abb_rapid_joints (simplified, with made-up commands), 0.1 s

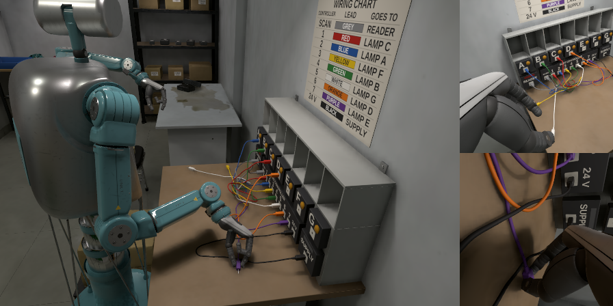R joints -14 13 8 113 -38 -86 24, 265 -488 14, -44 -50 -75, 75 -66 0, 2, tips 15 34 124, 16 57 125, 6 44 67. L joints 117 83 -116 130 112 -39 10, 360 197 289, -23 -46 -86, -83 56 -8, 16, tips 15 -25 124, 16 -68 125, 6 -43 74. Torso joints 356. Base. Camera -150 -930 692, 57 69 -46, 78 -62 3
T_ROB_R: MoveAbsJ [-13.7,13.3,7.9,113.3,-37.5,-85.9,24.2], v10, fine, tool0;
T_ROB_R: g_MoveTo 1.6;
T_ROB_R: Set_thumb [15.2,33.7,124.0];
T_ROB_R: Set_index [16.0,56.6,125.4];
T_ROB_R: Set_middle [6.4,43.9,66.6];
T_ROB_L: MoveAbsJ [116.9,83.0,-116.1,130.3,112.5,-38.6,9.8], v10, fine, tool0;
T_ROB_L: g_MoveTo 16.1;
T_ROB_L: Set_thumb [15.1,-24.7,124.2];
T_ROB_L: Set_index [15.5,-68.3,125.2];
T_ROB_L: Set_middle [6.4,-43.2,74.0];
Set_torso [356.1];
Set_base [0.0,0.0,0.0];

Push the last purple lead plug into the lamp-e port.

T_ROB_R: MoveAbsJ [-13.7,13.3,8.0,113.2,-37.4,-85.8,24.2], v10, fine, tool0;
T_ROB_R: g_MoveTo 0.0;
T_ROB_R: Set_thumb [16.2,44.8,120.8];
T_ROB_R: Set_index [18.0,44.7,121.2];
T_ROB_R: Set_middle [6.4,43.9,63.2];
T_ROB_L: MoveAbsJ [116.9,82.9,-116.1,130.4,112.5,-38.6,9.9], v10, fine, tool0;
T_ROB_L: g_MoveTo 16.3;
T_ROB_L: Set_thumb [14.9,-24.5,124.2];
T_ROB_L: Set_index [15.4,-68.1,125.1];
T_ROB_L: Set_middle [6.4,-43.3,73.9];
